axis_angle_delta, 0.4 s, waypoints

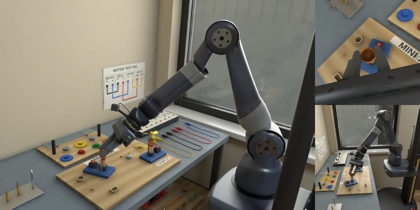R 509 300 105, 40 61 -68, 84 -55 0, 29. Base. Camera -148 860 586, 57 -75 -33, -78 -62 6

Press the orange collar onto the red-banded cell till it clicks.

position: 0.0 0.0 -0.1; rotation: -0.66 0.59 -0.46 1.0; gripper: 4.2
base: 0.1 -0.1 0.0
